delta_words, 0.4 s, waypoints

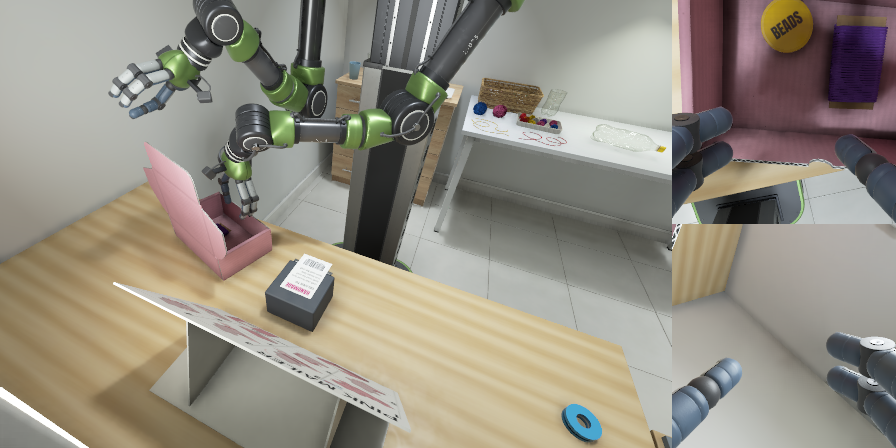R -375 224 590, -65 42 -63, 23 -68 -69, 52, tips 0 -35 145, 12 34 146, -12 34 147. L -222 487 637, -8 99 -9, -75 0 66, 63, tips 0 41 146, 12 -40 147, -12 -39 147. Base. Camera 619, 5 64 77, 100 -7 0

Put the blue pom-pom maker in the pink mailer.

R right 0 tipaway 0 open 1t500499500i500501500m500501500 L right 8 up 5 near 10 ccw 1 open 2t500502500i500498500m500498500 B500500500
